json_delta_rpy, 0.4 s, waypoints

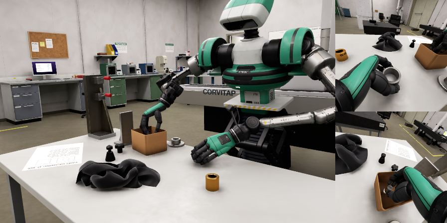R 490 -234 82, 19 18 -96, 71 -71 1, 17, tips 15 32 124, 21 63 125, 4 65 125, -12 60 122, -28 61 109. L 451 -8 28, 1 -73 -69, -99 8 -11, 54, tips 16 -11 124, 22 -79 125, 4 -83 125, -12 -78 121, -28 -76 109. Camera 1218 564 365, -71 -68 -17, -69 72 -3

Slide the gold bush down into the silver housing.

{"right": {"position": {"x": -11.0, "y": 2.0, "z": 58.4}, "rotation": {"roll": -0.4, "pitch": 0.0, "yaw": 5.7}, "grip": 0.59, "thumb": {"thumb_x": 0.0, "thumb_y": -22.2, "thumb_z": 1.1}, "index": {"index_x": 0.0, "index_y": 20.3, "index_z": 0.0}, "middle": {"middle_x": 0.0, "middle_y": 19.3, "middle_z": 0.0}, "ring": {"ring_x": 0.0, "ring_y": 20.4, "ring_z": 0.0}, "little": {"little_x": -1.1, "little_y": 23.3, "little_z": 0.7}}, "left": {"position": {"x": 4.3, "y": 35.5, "z": 36.5}, "rotation": {"roll": 0.1, "pitch": -0.3, "yaw": 0.0}, "grip": 0.76, "thumb": {"thumb_x": -1.0, "thumb_y": 8.5, "thumb_z": 0.0}, "index": {"index_x": 0.0, "index_y": -11.6, "index_z": 0.0}, "middle": {"middle_x": 0.0, "middle_y": -8.1, "middle_z": 0.0}, "ring": {"ring_x": 0.0, "ring_y": -13.4, "ring_z": 0.0}, "little": {"little_x": 0.4, "little_y": -14.5, "little_z": -0.3}}}
